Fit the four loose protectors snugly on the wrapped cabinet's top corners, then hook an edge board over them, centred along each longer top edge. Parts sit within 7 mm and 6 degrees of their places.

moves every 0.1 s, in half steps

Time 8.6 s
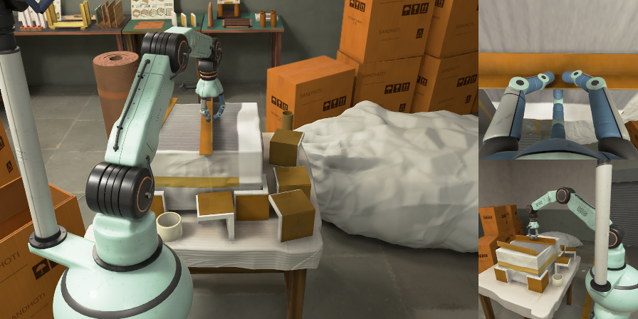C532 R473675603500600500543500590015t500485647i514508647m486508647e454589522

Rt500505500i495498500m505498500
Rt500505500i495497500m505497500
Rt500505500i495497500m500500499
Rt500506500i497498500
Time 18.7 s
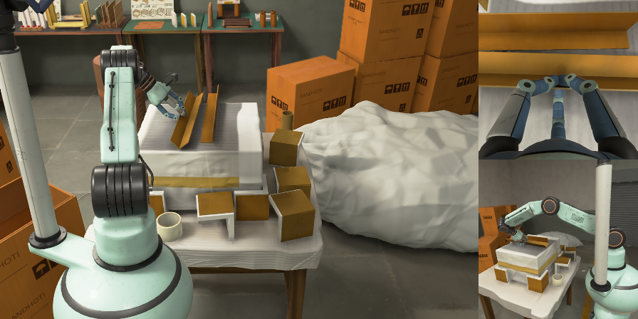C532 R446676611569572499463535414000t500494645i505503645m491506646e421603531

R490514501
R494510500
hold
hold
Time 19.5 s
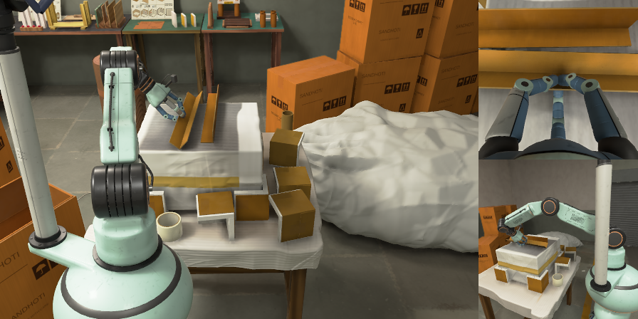C532 R446677611570572499463535414003t500491644i507503644m489506645e420604532

R496494499t500482502i516510502m487507501
R484492500t500485503i514509503m488508502
R473490501t500494501i506504501m495504501
R471482500t500499500m499501500
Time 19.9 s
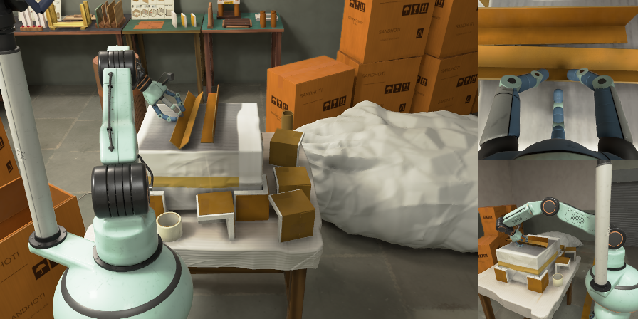C532 R442675611569572499463535414035t500474647i522513647m478513647e419603531

R475466499
R487450499
R523444494501504504500
R563446487503512510500
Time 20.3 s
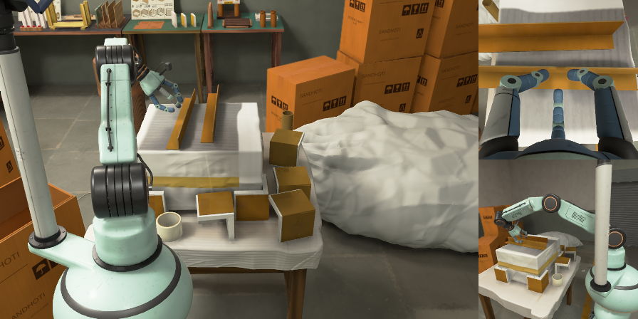C532 R443664610568574498460535415034t500475646i522513646m478513647e419599529

R591458484507520519500
R602472480509528525500
R604484480509530526500
R606492479509532526500
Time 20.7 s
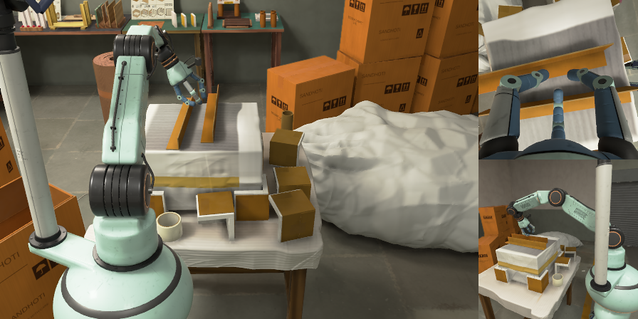C532 R465659606552585491438530428034t500475646i522513646m478513647e433592526

R607498475511532526500
R609502475513532524500
R607504473513532524500
R604510472513534524500
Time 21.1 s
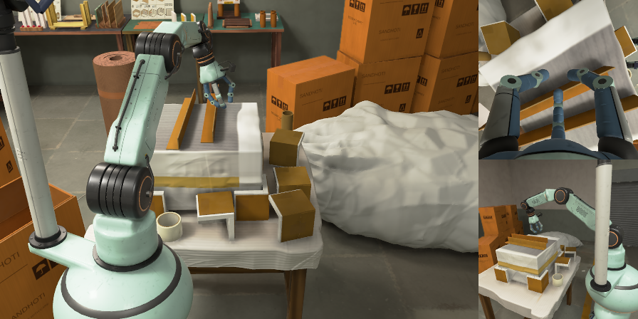C532 R488660600532594489417522448034t500475646i522513646m478513647e450589523

R604516472515534523500
R606520469514532521500
R601526468514530521500
R597534468514532521500
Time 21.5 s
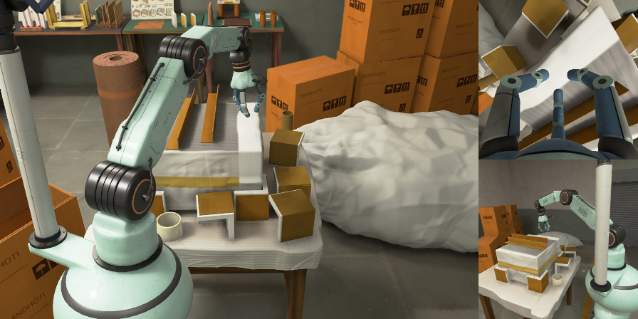C532 R510665593513599493405511472034t500475646i522513646m478513647e465591520

R594542466513532519500
R592550467513530519500
R586558466510520514500
R578564468506510507500
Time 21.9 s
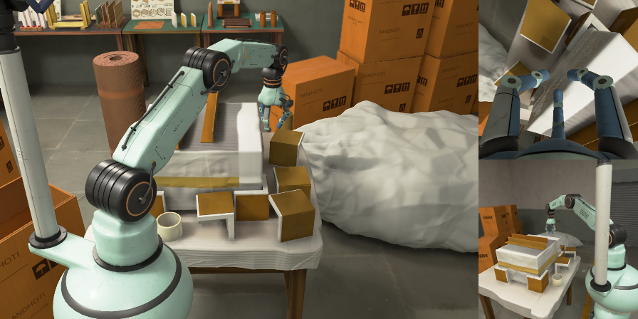C532 R530677587500600500400500491034t500475646i522513646m478513647e480598516

R571574470
R563582473500502500500
R555586475
R549592476
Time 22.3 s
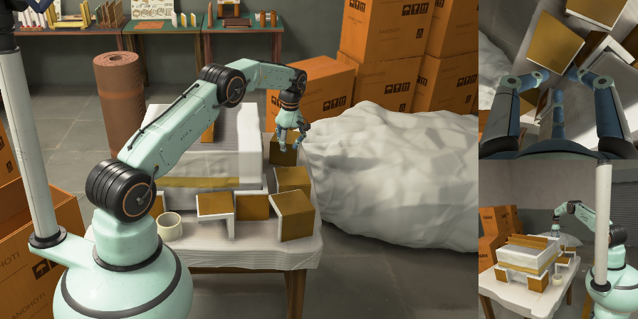C532 R543695581499600500400499492034t500475646i522513646m478513647e490609516

R537592482
R525588487
R515568494
R507546496
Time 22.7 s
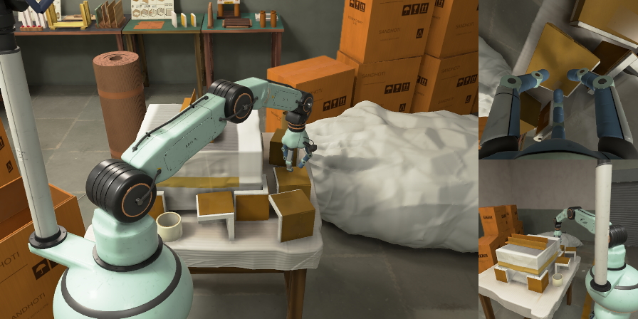C532 R548712579500600500400500492034t500475646i522513646m478513647e495621517

R501522498
R500506500
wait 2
Ri501500500
Rt500487503i511506503m489506503
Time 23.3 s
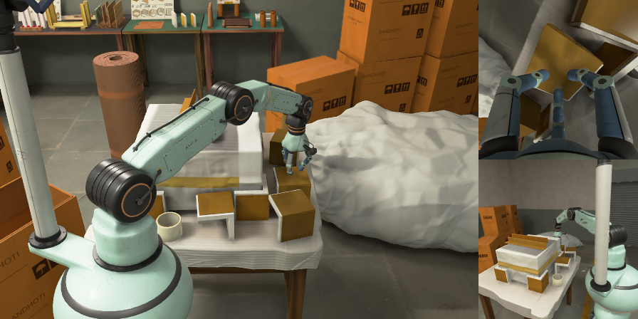C532 R549714578500600500400500492034t500475646i522513646m478513647e495622517

Rt500459503i536521503m464521503
Rt500435492i557533493m443533493
Rt500434479i557533482m443533482
Ri542524478m458524478
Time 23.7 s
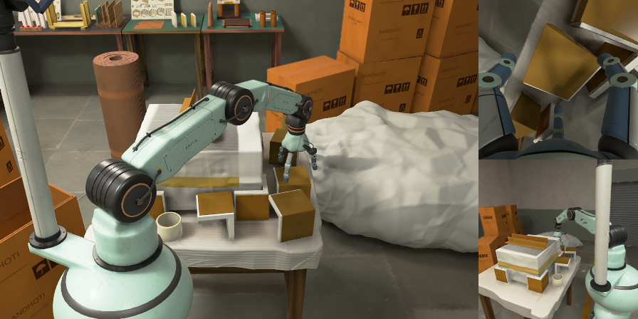C532 R548714578500600500400500492142t500412642i573542645m427542645e495622517

Rt500479486i523513484
hold
Rt500493494
hold
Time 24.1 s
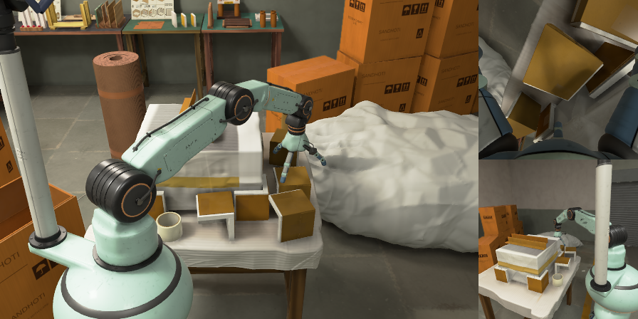C532 R548714578500600500400500492142t500391628i595555629m405555629e495622517

Rt500506504i494497504m506497504
R500502500t500512509i488493508m512493508
R500506500m511493508
R500508500t500513510i490494508m510494508
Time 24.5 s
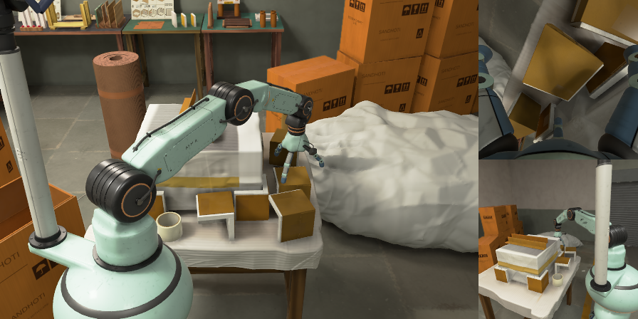C532 R548714578500600500400500492142t500401635i586549635m415549636e495623517

R500508500t500504503i498499501m504498503
R500506500t500505502i492496505m507496504
R500508500t500504503i496498503m504498503
R500520500t500503502i498499502
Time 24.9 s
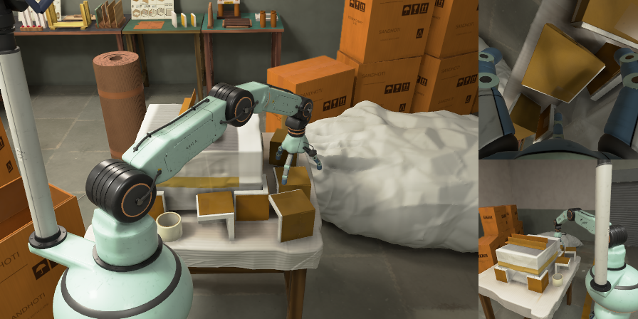C532 R549716578500600500400500492142t500408640i579546640m422545641e495624517

R501532502t500502502i499499502
R501534502t500504502i494496504m506497503
R498528501t500513505i482489508m518490507
R498516501t500502501i496498502m504498502
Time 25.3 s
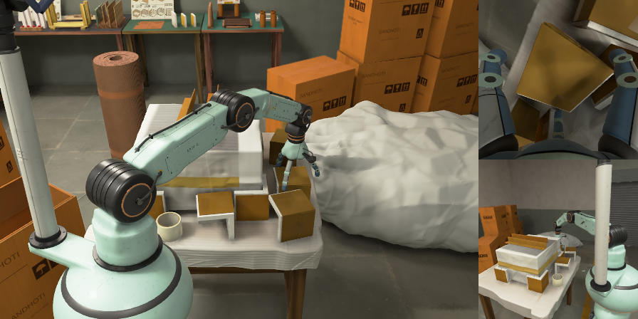C532 R548723579500600500400500492142t500414644i573542645m428542645e496628518

R500504500t500497499i504503498m495503498
Ri509506496m490506496
Ri505503497m494503497
Rt500508504i496497503m504498503
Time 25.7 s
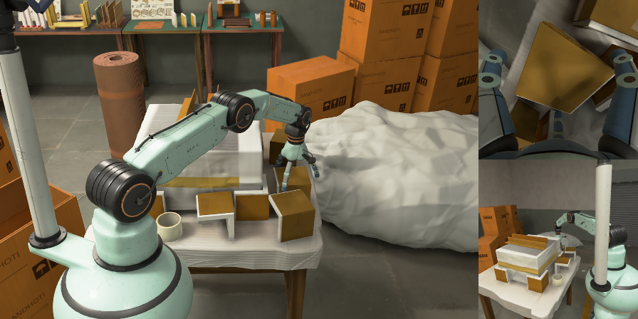C532 R548723579500600500400500492142t500412643i577545643m423544643e496629518

Rt500519504i490494504m510494504
Rt500515503
Rt500506500i492495501m509495501
Rt500497499i497498500m506496500
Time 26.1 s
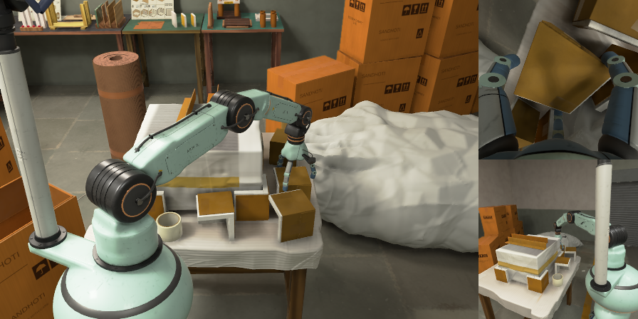C532 R548723579500600500400500492136t500428647i568539646m432539646e496629518

Ri500501500m500501500
Rt500501500i500501501
hold
Rt500504501
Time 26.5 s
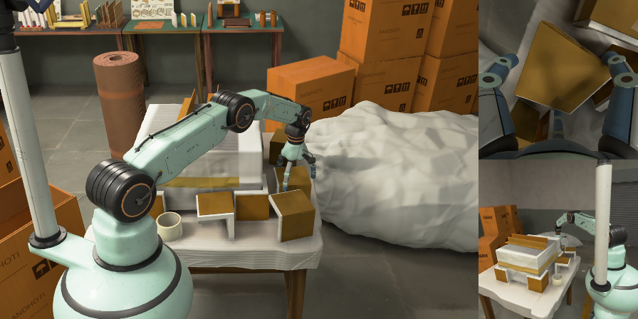C532 R548723579500600500400500492138t500427646i569539646m431540646e496629518

Rt500503500
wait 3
Rt500501500
Rt500497501i498500501m502499501
Rt500501501i493496502m508496502
Rt500507502i486492504m514492504
Rt500513502i479488505m521488505
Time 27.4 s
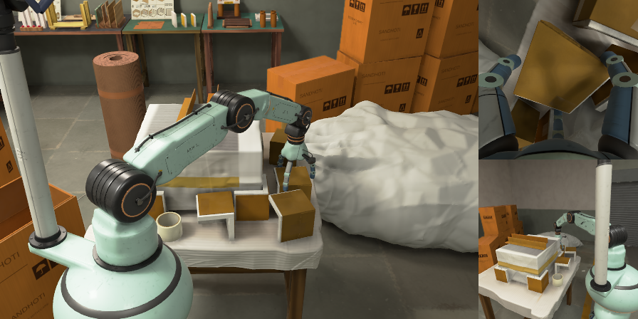C532 R548723579500600500400500492132t500431648i567537647m433537647e496629518

Rt500511501
Rt500508501i480492504m520491504
R500496500
R501474502
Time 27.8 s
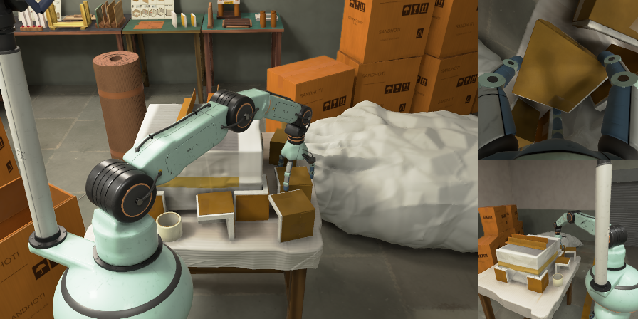C532 R548722579500600500400500492127t500434648i566535648m434535648e496628518

R502444506m520493504
R503416510
R503398512
R500392506
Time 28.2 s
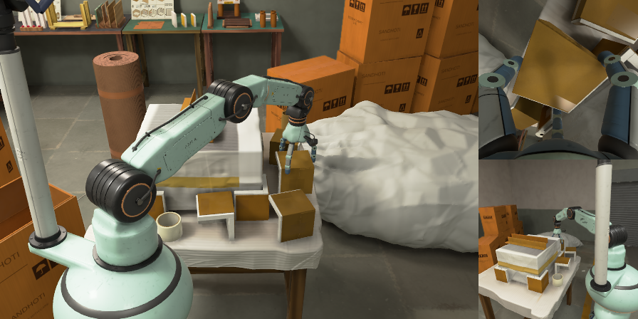C532 R549703581500600500400500492127t500434648i566535648m434535648e494621517

R493392498
R481400476
R471412456
R460422438500502500500
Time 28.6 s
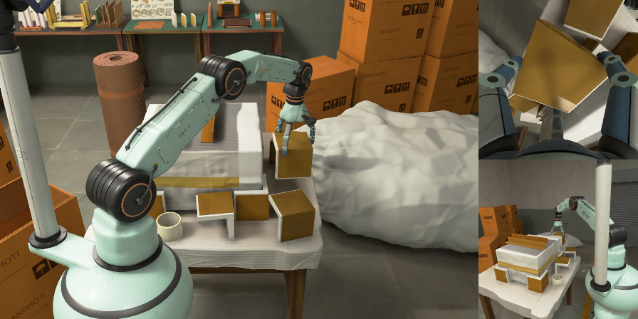C532 R544682574500600501400500492127t500434648i566535648m434535648e490602512

R448436431498504501500
R431452438498506501500
R417468454498506501500
R407488480
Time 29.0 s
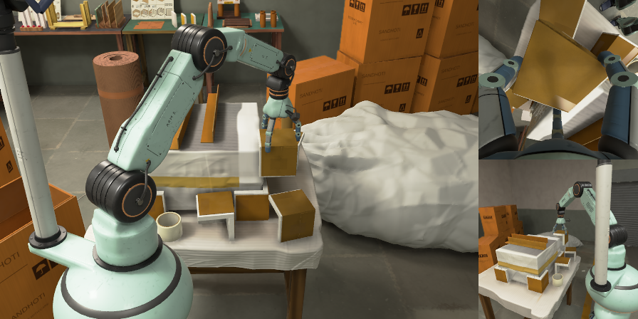C532 R528673562501600501400501496127t500434648i566535648m434535648e478579501

R409504502
R429512513
R454512513
R479506506
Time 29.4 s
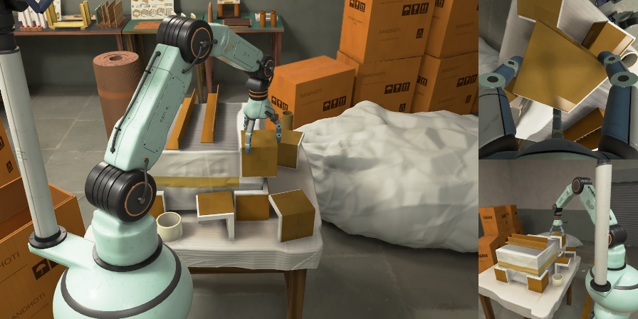C532 R515675564501600500400501496127t500434649i566535648m434535648e470574500

R494502502501500502500
hold
hold
R491508511
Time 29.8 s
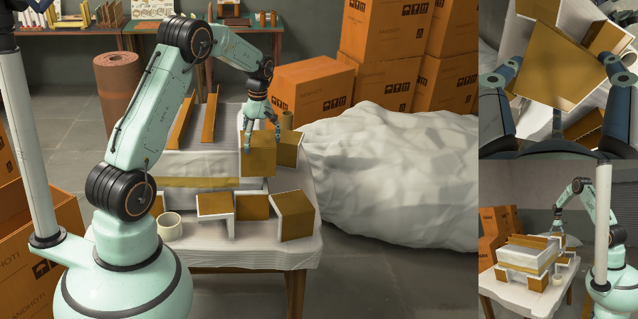C532 R514675564500600500400500496127t500434648i566535648m434535648e470574500

R479514522
R476516525m520494504
R479514522
R482510519m520494503
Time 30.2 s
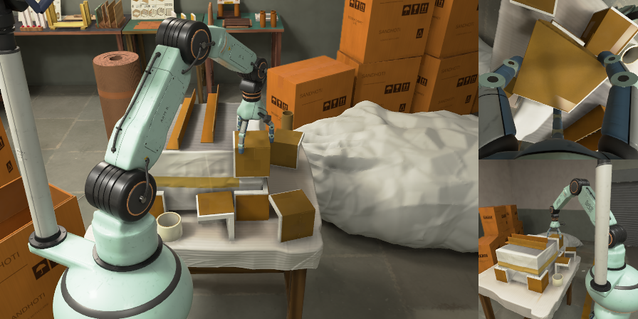C532 R509679569500600500400500496127t500434648i566535648m434535648e469576503

R487508514i480493504
R490510509t500509501
R491514506i479494504m518496503
R493514506i478495504
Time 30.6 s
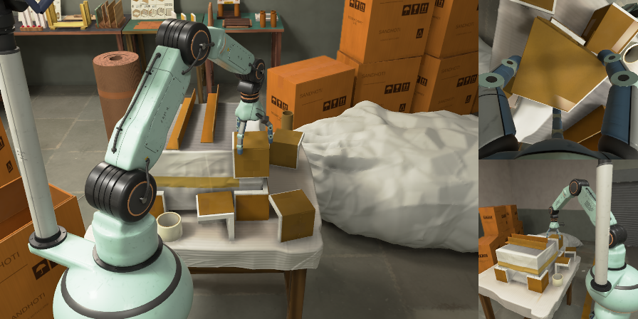C532 R509680570501600500400501497127t500432648i568533648m436533648e469577505

Rm517497503
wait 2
Rt500505501i489498503m508498502
R493508506t500501500i500500501m500500501
Rt500498500i502501500m498501500
R495504505t500497500i502503500m497503500
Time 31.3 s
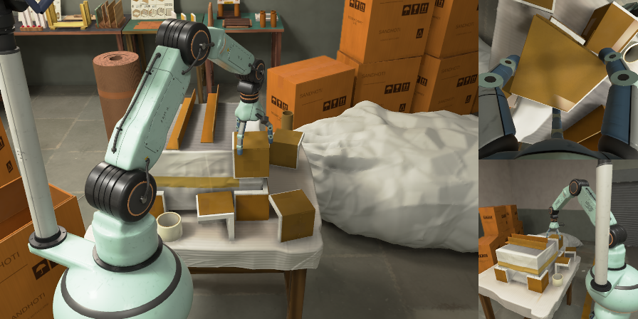C532 R508680570500600500400500497132t500429647i571533647m434533648e469577505

R497492505t500488499i506508496m491507497
R499478502t500476491i518516486m481514489
R500456500t500478490i520517483m485512490
R505440496t500485491i510510491
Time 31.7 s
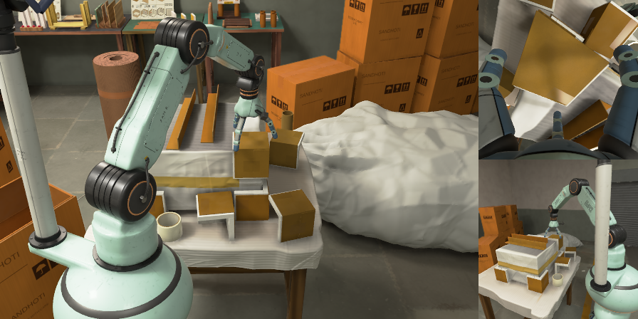C532 R508675571500600500400500496142t500408641i586546637m420545641e468575503

R526444482500506500500t500494496i499503500
R551458466500516500500i495499503
R570482452500532500500t500501500m499501499
R580502443500548500500
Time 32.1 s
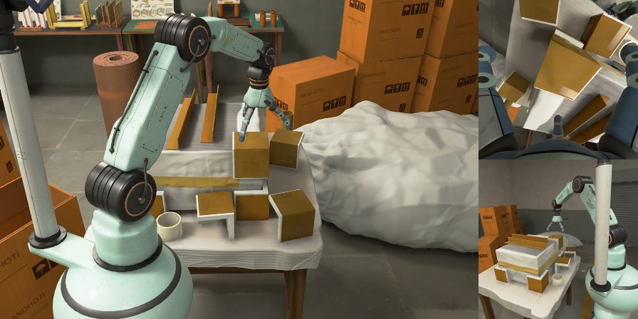C532 R518666564500600501400500509142t500402637i585549636m416548638e470572498

R577524442498554501500
R572542445498554501500
R561564448500554500500
R548578454499552498500
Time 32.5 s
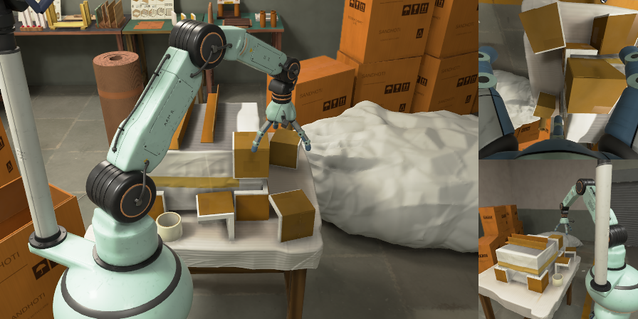C532 R533675552499600501413499549142t500403637i584548637m416548637e479576496

R535588460499542498500
R525592464499528498500
R520596466500516500500
R516596469
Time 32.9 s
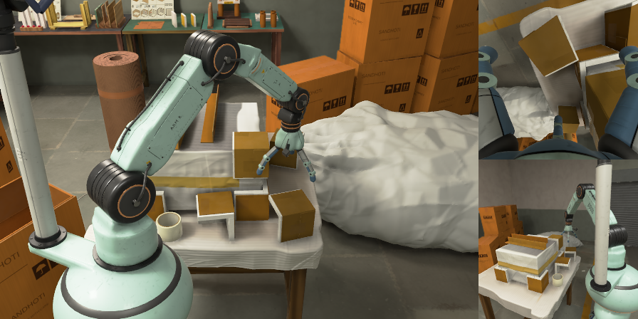C532 R540695544499600500426499568142t500403637i584548637m416548637e487583497

R514592474
R510584477
R507564486
R502546493499500498500
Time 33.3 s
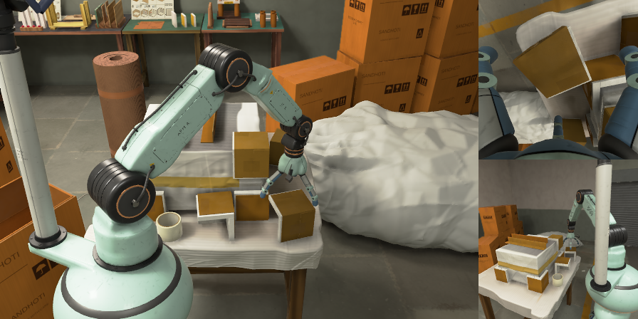C532 R542713539499600500427499568142t500403637i584548637m416548637e494591499

R501522498
R500506500
hold
hold
R500520500t500511508i491495508m512493509
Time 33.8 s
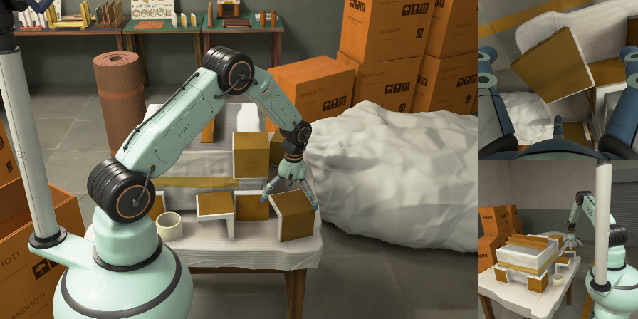C532 R543716539500600500427500568142t500403637i584548637m416548637e494593500

R499536502
R499538502t500512508i490494508m512493508
R501530502t500510504i487493505m513493504
R500518500t500509502i487493503m512493502
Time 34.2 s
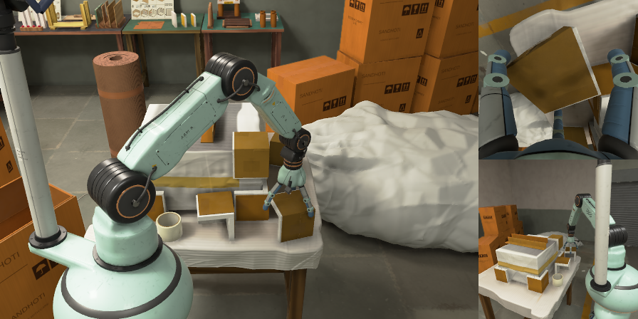C532 R543724539500600500427500568142t500417646i573542645m430540647e497598502

Rt500507500i490494501m511494500
Rt500499499i498499501m501499501
Rt500501500i494497503m506494503
Rt500507503i486492505m513489505
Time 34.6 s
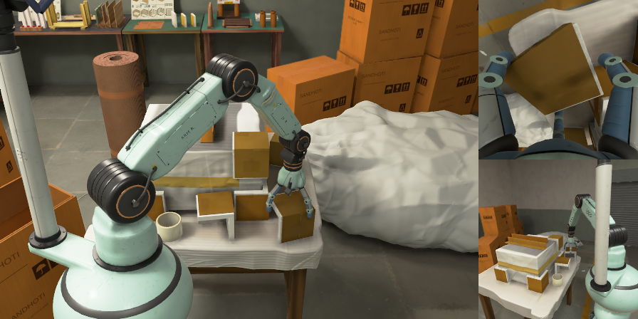C532 R543724539500600500427500568137t500419646i564537648m435538647e497598502

Rt500510503i483490504m517488504
R500496500t500515505i483490501m519486502
R495476495t500517505i488493499
R488450487m517486501
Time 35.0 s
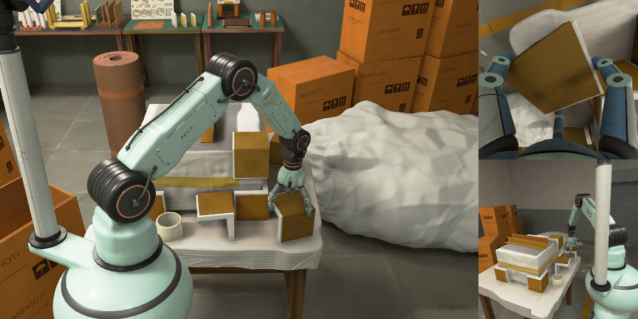C532 R542722539500600500427500568128t500420647i556532650m438538648e496596501

R472434472t500516505i488493500m516485502
R452428459500504500500
R436434455500516500500t500515504i488491501m516483502
R424440456498530501500
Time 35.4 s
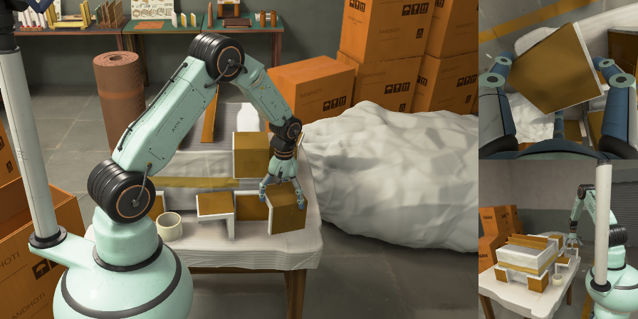C532 R533707531501600501430500572129t500420647i556533649m438538647e487580494

R415450463499536502500
R411454470499538502500i489490501m516482502
R406458476499538502500
R402462483499538502500
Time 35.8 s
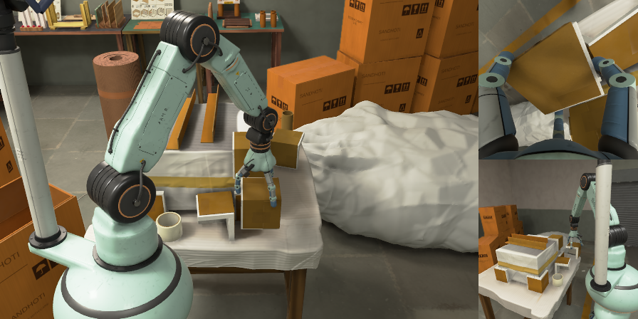C532 R513697524500600500453500588129t500420647i556532649m438537647e473567487

R400464490498538501500i489490501m515482502
R399464496500538500500
R401468500501536502500
R399470502499536502500
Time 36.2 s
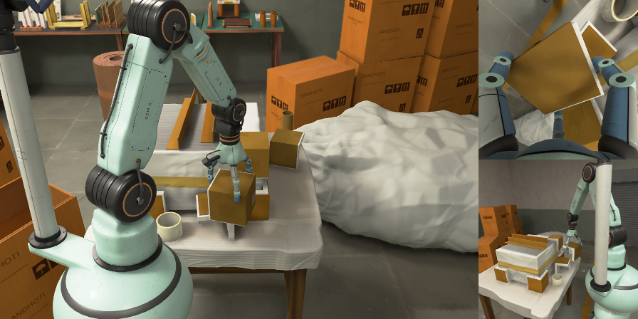C532 R492690522501600501479500598129t500419647i555532649m437537647e458558481

R398470507499538502500i491490501m514482502
R397470511501538502500
R398472513501538502500
R398472515501538502500
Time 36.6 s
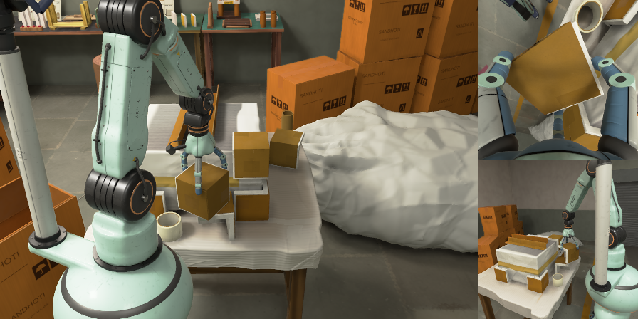C532 R469683524501600500508500600129t500419647i555532649m437536647e446554473

R399474517499538502500
R398474521499538502500
R397476526501538502500i492490501m513482502
R398476528501538502500
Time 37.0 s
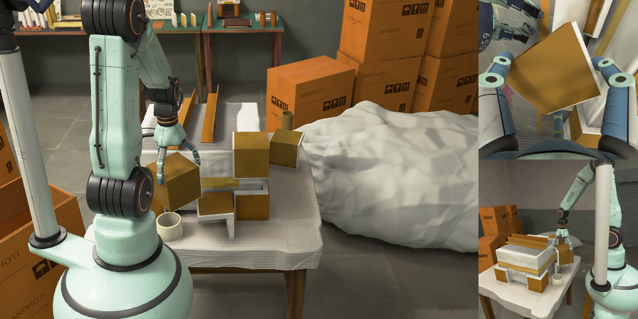C532 R447678527501600500536500593129t500419647i555532649m437536647e440552469

R401480531501536502500
R400482535501538502500
R404484545501538502500
R407488554501538502500
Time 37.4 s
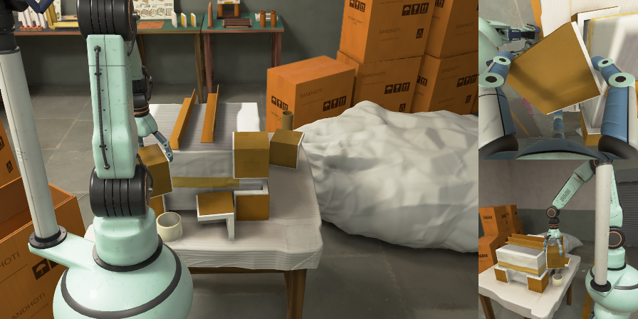C532 R426673534501600500561499579129t500419646i555531649m437536647e436552471

R422496571501538502500
R443504586501536502500
R471512591501534502500t500516505i493489501m512483502
R495516588501532502500
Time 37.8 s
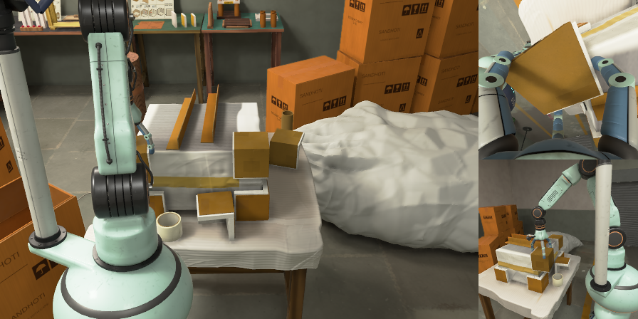C532 R413674551501600500580500560129t500419646i555531649m437536647e431557486

R507514571501520502500
R509510547
R504504524
hold
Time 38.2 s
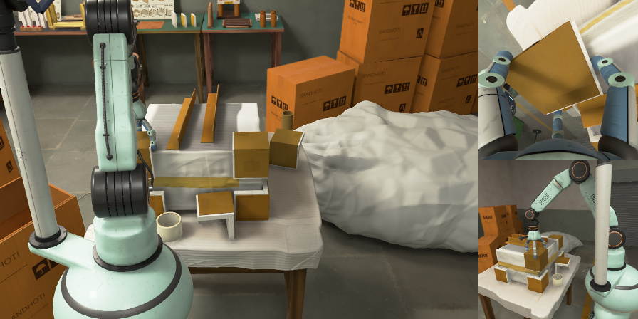C532 R414676562500600499585501553129t500418646i555530649m437535647e430562495

R500500500502500499500
Ri494489500m512484502
hold
R502500501
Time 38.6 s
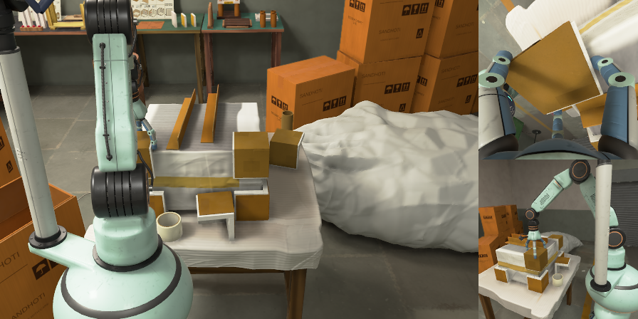C532 R414676562500600500585500553129t500418646i556530649m437535647e430562495

R511506509
R520512519500502500500
R523514523
R523512523500502500500
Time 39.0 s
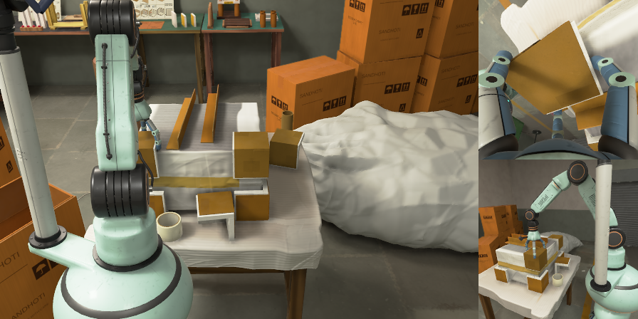C532 R418678566500600500586500552129t500417646i556530649m437535647e431564498

R519510518
R514510513
R511512509
R508514506
